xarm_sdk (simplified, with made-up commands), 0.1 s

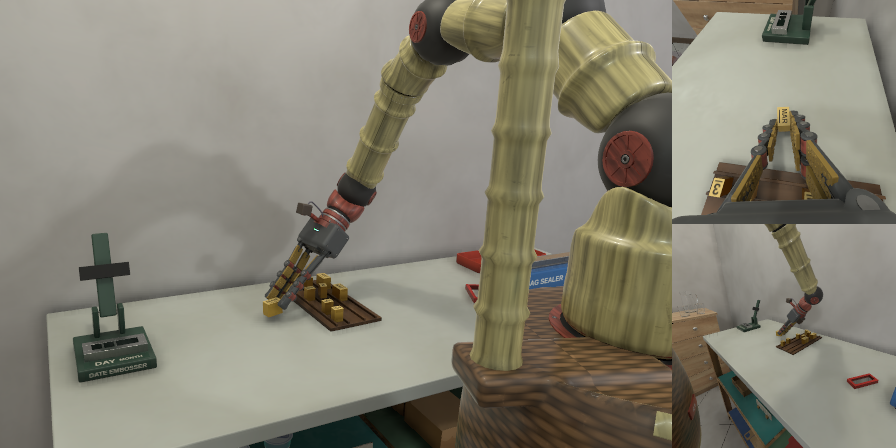R 594 359 845, -34 58 -74, 86 50 0, 19. Camera -480 420 1281, 96 -15 -25, -14 -99 3
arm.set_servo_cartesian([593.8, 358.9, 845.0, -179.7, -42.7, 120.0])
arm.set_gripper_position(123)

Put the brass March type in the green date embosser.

arm.set_servo_cartesian([592.7, 356.5, 839.0, -179.8, -44.9, 115.7])
arm.set_gripper_position(62)
